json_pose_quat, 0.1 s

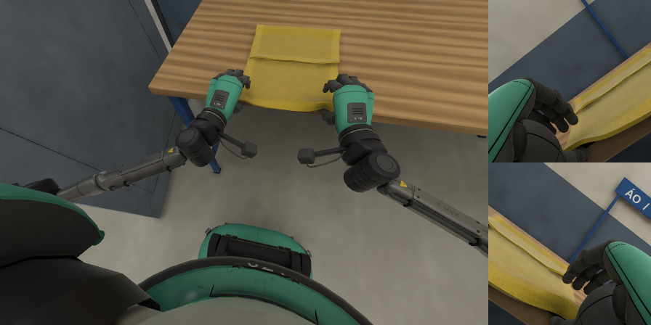R 532 -110 21, 74 12 -67, 66 10 75, 41, tips 15 19 125, 21 74 125, 4 74 125, -12 75 122, -28 77 109. L 528 107 20, 73 -12 -67, -66 11 -74, 27, tips 15 -27 125, 21 -69 125, 4 -67 126, -13 -69 121, -28 -71 109. Base. Head 12 50. Camera 186 16 346, 39 13 -91, 20 -98 -6
{"right": {"position": [0.532, -0.110, 0.021], "rotation": [0.265, 0.594, 0.694, 0.310], "gripper": 0.041, "thumb": [0.015, 0.019, 0.125], "index": [0.021, 0.074, 0.125], "middle": [0.004, 0.074, 0.125], "ring": [-0.012, 0.075, 0.122], "little": [-0.028, 0.077, 0.109]}, "left": {"position": [0.528, 0.107, 0.020], "rotation": [0.263, -0.592, 0.696, -0.310], "gripper": 0.027, "thumb": [0.015, -0.027, 0.125], "index": [0.021, -0.069, 0.125], "middle": [0.004, -0.067, 0.126], "ring": [-0.013, -0.069, 0.121], "little": [-0.028, -0.071, 0.109]}, "base": [0.000, 0.000, 0.000], "head": [0.210, 0.874]}

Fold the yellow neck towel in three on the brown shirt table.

{"right": {"position": [0.529, -0.111, 0.022], "index": [0.021, 0.074, 0.126]}, "left": {"position": [0.526, 0.107, 0.019], "gripper": 0.016, "thumb": [0.015, -0.033, 0.125], "index": [0.021, -0.064, 0.125], "middle": [0.004, -0.061, 0.126], "ring": [-0.013, -0.065, 0.121], "little": [-0.028, -0.066, 0.109]}}
